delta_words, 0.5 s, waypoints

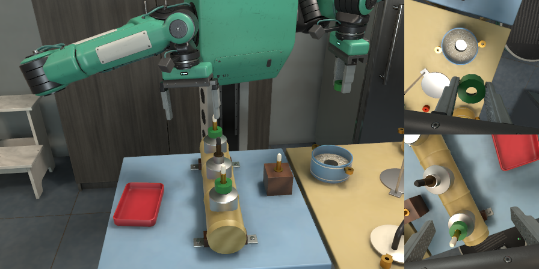R -39 425 850, 8 99 -14, -97 11 23, 110. L 335 384 904, 0 100 0, -13 0 99, 36. Camera 627, -2 49 87, 100 4 0

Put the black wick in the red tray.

R right 83 up 29 near 7 tipnear 26 cw 6 tipleft 13 L right 1 close 10
